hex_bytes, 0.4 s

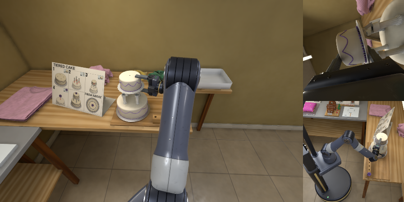R -77 445 659, -94 1 34, 1 100 0, 75. Base. Camera 693, 0 66 75, 100 0 0

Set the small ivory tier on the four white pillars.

7E984581D80080080073F800800800
